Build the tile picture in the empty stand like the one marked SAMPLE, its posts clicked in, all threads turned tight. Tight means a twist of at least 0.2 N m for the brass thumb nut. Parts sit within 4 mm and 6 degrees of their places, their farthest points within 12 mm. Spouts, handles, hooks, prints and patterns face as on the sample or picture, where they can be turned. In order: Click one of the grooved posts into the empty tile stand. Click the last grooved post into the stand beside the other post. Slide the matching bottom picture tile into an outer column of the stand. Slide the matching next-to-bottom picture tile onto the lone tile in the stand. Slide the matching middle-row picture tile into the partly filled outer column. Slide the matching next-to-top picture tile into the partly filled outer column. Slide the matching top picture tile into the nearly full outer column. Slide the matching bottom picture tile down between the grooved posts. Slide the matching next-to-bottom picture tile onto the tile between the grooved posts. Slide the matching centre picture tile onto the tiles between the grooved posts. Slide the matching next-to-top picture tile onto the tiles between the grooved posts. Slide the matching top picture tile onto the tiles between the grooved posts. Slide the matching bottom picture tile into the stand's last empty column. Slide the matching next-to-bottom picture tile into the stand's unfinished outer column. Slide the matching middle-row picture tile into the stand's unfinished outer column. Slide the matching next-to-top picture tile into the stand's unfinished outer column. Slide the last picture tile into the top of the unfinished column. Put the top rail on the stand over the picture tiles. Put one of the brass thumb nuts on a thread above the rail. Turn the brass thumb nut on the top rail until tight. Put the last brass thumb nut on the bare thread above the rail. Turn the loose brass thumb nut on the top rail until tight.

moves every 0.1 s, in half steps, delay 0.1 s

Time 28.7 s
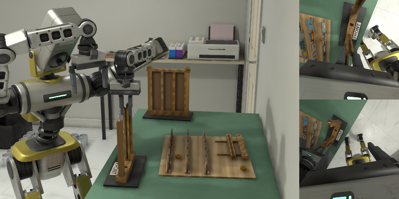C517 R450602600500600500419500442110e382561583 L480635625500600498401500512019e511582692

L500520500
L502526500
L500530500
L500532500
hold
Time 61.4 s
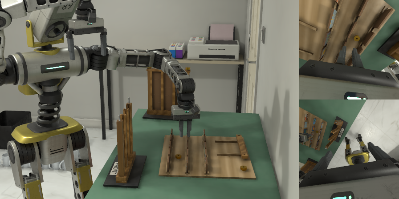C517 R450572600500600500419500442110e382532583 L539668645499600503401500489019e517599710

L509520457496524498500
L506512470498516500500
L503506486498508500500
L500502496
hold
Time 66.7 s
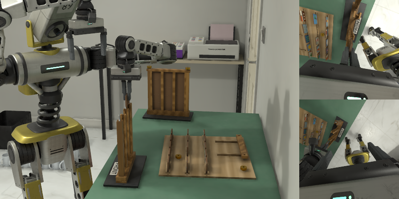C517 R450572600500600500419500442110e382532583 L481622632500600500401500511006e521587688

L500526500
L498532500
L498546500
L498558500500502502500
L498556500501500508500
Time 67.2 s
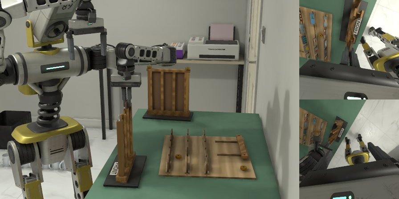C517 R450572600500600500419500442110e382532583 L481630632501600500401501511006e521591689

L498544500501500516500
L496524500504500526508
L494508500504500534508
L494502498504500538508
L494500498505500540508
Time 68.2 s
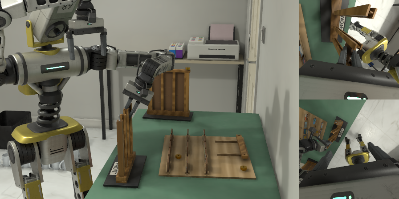C517 R450572600500600500419500442110e382532583 L480638632452587506413452510016e520598699

L496500498504500538508
L496520500502500530508
L496546500501500520508
L494564500e498516496
L496570500
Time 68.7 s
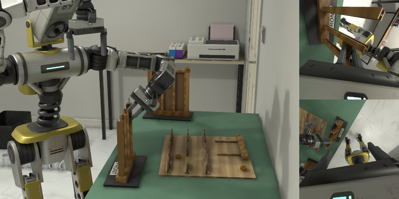C517 R451572600500600500419500442110e382532583 L480643632430571508430430508019e519602700

L496574500500500502500
L496576500500500502508
L496576498
L494574498500500500508
L494564500
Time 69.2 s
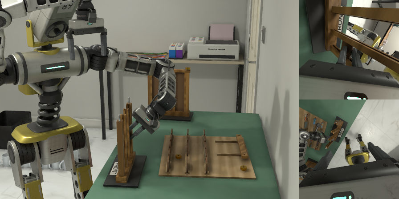C517 R451572600500600500419500442110e382532583 L480660632429570508431428508017e518608698

L494552500
L494540500
L494528500500500502508
L494516500
hold
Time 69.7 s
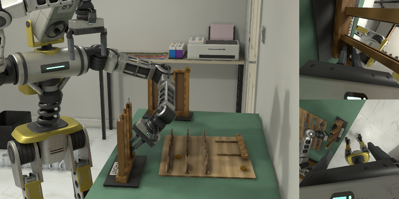C517 R451572600500600500419500442110e382532583 L480675632429570508431428508016e517613696

hold
hold
L496508500500500500512
hold
hold
hold
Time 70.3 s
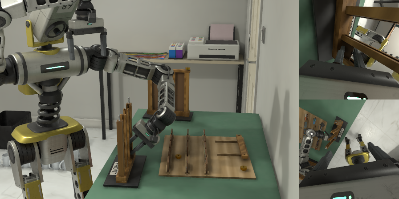C517 R450573600500600500419500442110e381532583 L479676633429570508431428508028e517613696

L504486498
L512466497
L528452506500500496496
L551450521499500490500
L569466542499500484496
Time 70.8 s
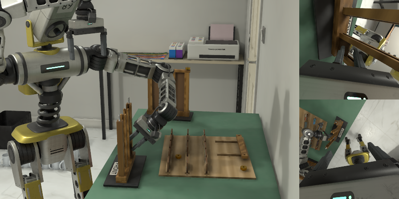C517 R450572600500600500419500442110e382532583 L482670633429570508430429508023e518610697

L578492563498500476500
L581508577496500470500
L583512581496500468500
L583512581498500468500
L583512579498500470500
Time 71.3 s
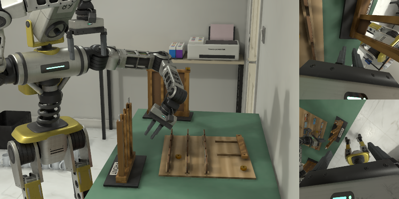C517 R450572600500600500419500442110e382532583 L503667650448585506416447509019e516600714

L583512579498498470500
L583512581498498468500
L583510581496500468500
L585508581496500468500
L583510579498498468500e472474538
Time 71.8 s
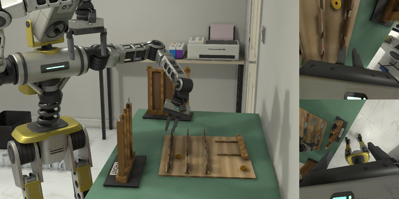C517 R450572600500600500419500442110e381532583 L526670672474597503404474510019e508590729

L577508573498498470500e472482534
L566506560498500476500
L549504545499500482500
L530502528499500488500
L511500511
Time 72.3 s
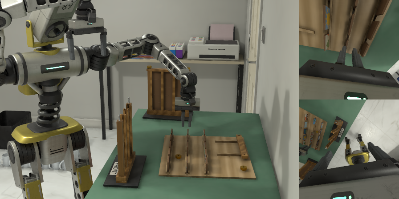C517 R450572600500600500419500442110e382532583 L544672689497600501400497509019e502585736

L502500504
hold
hold
hold
L498518498
L498534498
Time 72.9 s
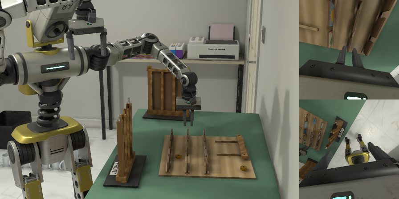C517 R450572600500600500419500442110e382532583 L547672691500600500400500509019e502584737

L498544498
L500544498
L500540500
L500532500
L500518500
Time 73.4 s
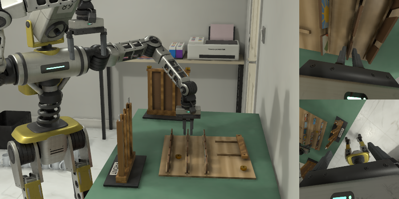C517 R450572600500600500419500442110e382532583 L546684691500600500400500509019e505587733

L500506500
hold
L500500500498500500496
L500500500
L500500500500500500496
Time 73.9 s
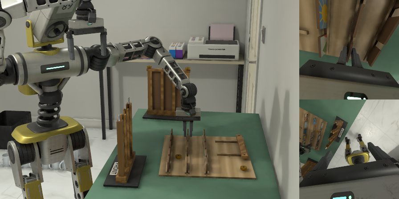C517 R450572600500600500419500442110e382532583 L546685691500600500400500509015e505588733

hold
L500500500500500500497
L500500500
L500500500500500500497
hold
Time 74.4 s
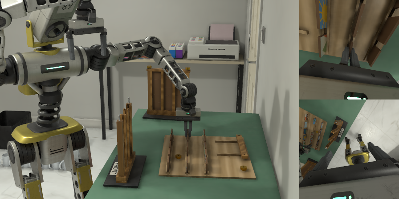C517 R450572600500600500419500442110e382532583 L546685691500600500400500509006e505588733

hold
L500500500500500500506
hold
hold
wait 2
L500478500
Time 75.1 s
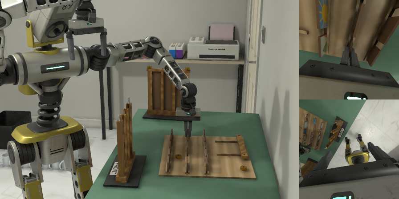C517 R450572600500600500419500442110e382532583 L546685691500600500400500509006e505588733

L498454498
L496432494
L489418485
L476422463
L460432442
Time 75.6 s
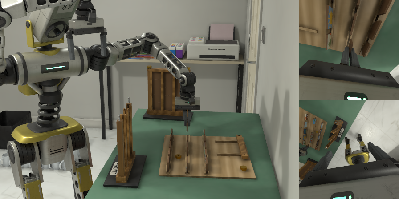C517 R450572600500600500419500442110e382532583 L544669688501600500400501509006e502584737

L454440431
L451442429
L451442427500502502500
L451442427
L451444427
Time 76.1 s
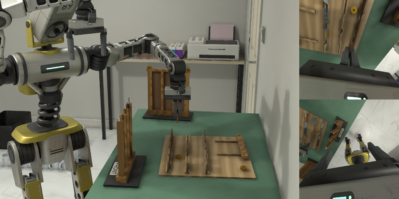C517 R450572600500600500419500442110e382532583 L532653669500600500400500510006e503584735

L451444429500500500500
L451442429
L451442429
L449444429500502500500e542524427
L447444429e537518422
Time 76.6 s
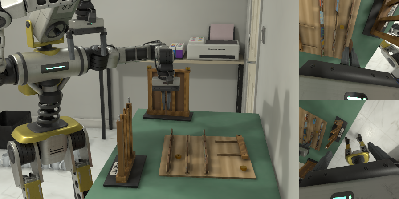C517 R450572600500600500419500442110e382532583 L518637650501600500400501510006e512592723

L440446434e533512414
L430454442e527506414
L419462453e521500421
L410470464e516484429
L408478478e510468441
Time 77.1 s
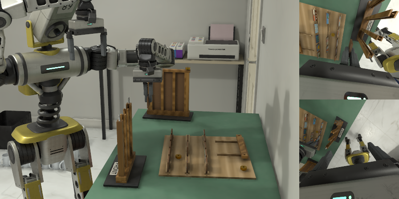C517 R450573600500600500419500442110e382532583 L499624634501600500401501511006e520594700

Re500496498 L415488489e505464456
L432498498500502502500e502472472
L454500501e501482480
L476500502
L492500501
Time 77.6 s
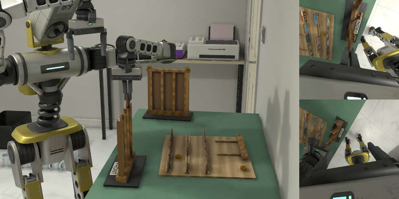C517 R450572600500600500419500442110e382532583 L481622632501600500401501512006e521587689

hold
hold
hold
L500510500500498500508
L500520500498498500500
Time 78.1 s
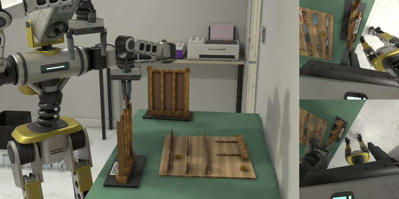C517 R450572600500600500419500442110e382532583 L481622632500600500401500512006e521586688

L500526500
L500530500
L500544500
L500556500500500502500
L498556500500500506500
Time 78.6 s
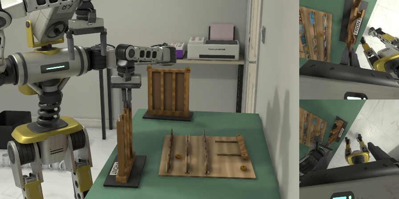C517 R450572600500600500419500442110e382532583 L481630632500600499401500511006e521590690

L498546500501500512500
L496526500502500524500
L494508500504500532508
L494502498504500536508
L494500498505500540508
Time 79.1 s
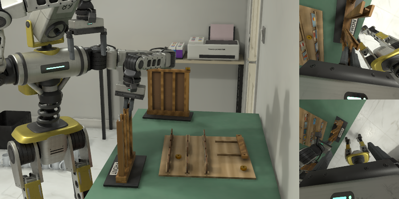C517 R450572600500600500419500442110e382532583 L480639632482598501402482511009e521595695

L494500498505500540508
L494498498505500540508
L496498498503500540508
L496498498503500540508
L496498498504500538508
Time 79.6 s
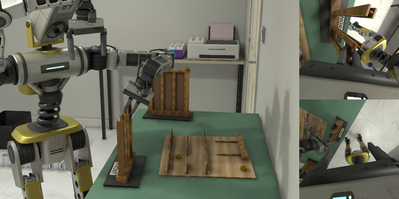C517 R450572600500600500419500442110e382532583 L480638632450587505414450510017e520597700

L496500498504500538508
L498514500504500532508
L498532500502500524508
L496554500501500514500
L496566498500500506508
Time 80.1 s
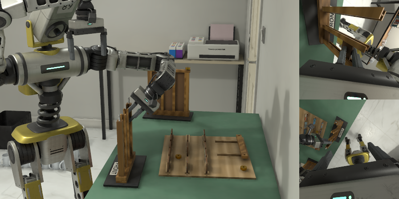C517 R451573600500600500419500442110e382532583 L480643632429570507430429508019e519601700

L496572500e498518496
L496570500e498516494
L496562500e498518492
L494550500500500500508e498518492
L496538500e499510492
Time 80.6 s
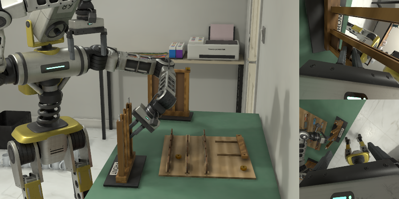C517 R451572600500600500419500442110e382532583 L480660632429570507431429508016e519606699

L494528500e500506494
L494514500500500502508e500504496
L494506500500500502508e500502498
Le498508500
hold
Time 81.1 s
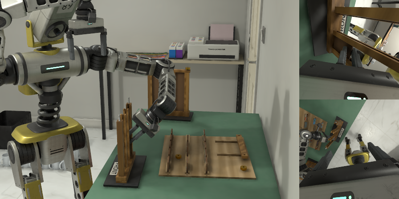C517 R450572600500600500419500442110e382532583 L480664632429570507431428508016e519607698

hold
hold
L496506500500500500511
hold
hold
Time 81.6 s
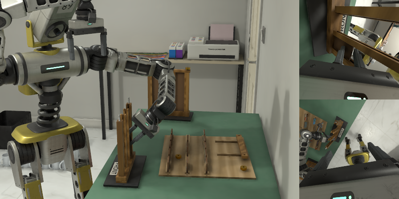C517 R450573600500600500419500442110e382532583 L479665633429570507431428508027e518608698

hold
L504488498
L510470497
L524456502500500498496
L545450511500500494500
L564466526499500488496
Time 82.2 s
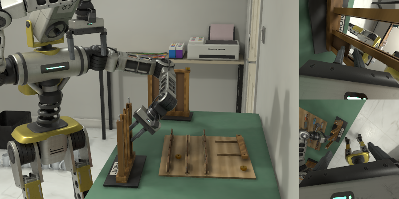C517 R450572600500600500419500442110e382532583 L481661632429570507431428508027e519606699

L577496545499500482496
L584516559499500478500
L586522563498500476500
L586522561498500474500
L586522561498500474500
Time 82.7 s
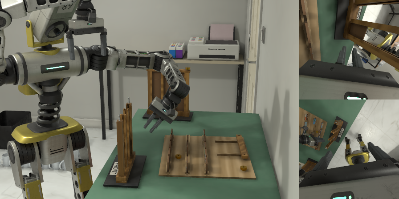C517 R450572600500600500419500442110e382532583 L500658643440580506421440509019e517600710

L586520561498500476500
L584520563498500476500
L586520563498498474500
L586520561498498474500
L586520561498500474500
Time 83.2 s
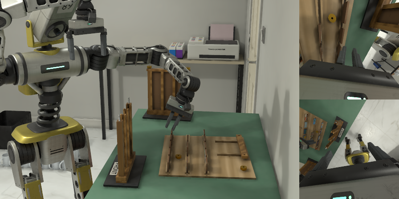C517 R450572600500600500419500442110e382532583 L526664662462593504408462509019e513595721

L586520561498500474500
L586520561498500474500
L586518561498500474500
L582516559498500476500
L578516555497500478500
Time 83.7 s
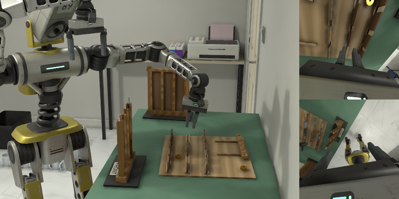C517 R450572600500600500419500442110e382532583 L547669676483598502402483509019e510592726

L565514546497500482500
L548510535499500486500
L529504520499500490500
hold
L502500502
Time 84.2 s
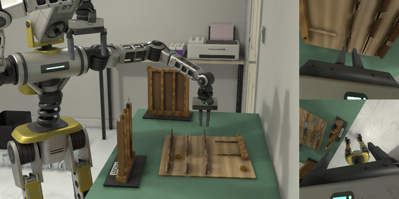C517 R450572600500600500419500442110e382532583 L565672689500600500400500510019e509591727

hold
hold
hold
L498516498
L498534496
L498544496
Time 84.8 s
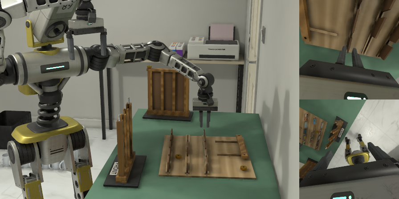C517 R450572600500600500419500442110e382532583 L565674689500600500400500510019e509592727

L500546498
L500542500
L500532500
L500518500
hold
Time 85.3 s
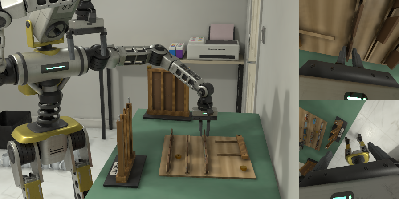C517 R450572600500600500419500442110e382532583 L565685689500600500400500510019e511596724

hold
L500500500502498500496
hold
L500500500500500500496
L500498500500502500496
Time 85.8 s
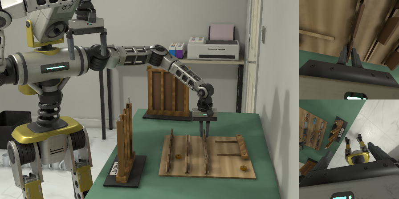C517 R450572600500600500419500442110e382532583 L565685689500600501400500509014e512596723

L500498500500500500497
L500500500500500500497
hold
L500500500500500500497
hold
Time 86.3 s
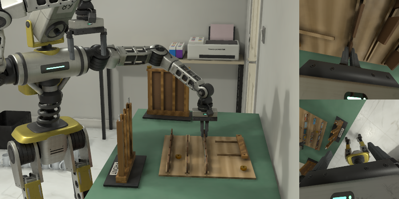C517 R450572600500600500419500442110e382532583 L565685689500600501400500509006e511596723

hold
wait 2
L500480500500500500506
L498456500
L494432494
L487418487
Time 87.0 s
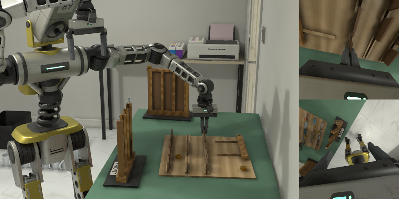C517 R450572600500600500419500442110e382532583 L564679689500600501400500509005e511594725

L468422468
L449436447
L440446438
L438448436
L438448434
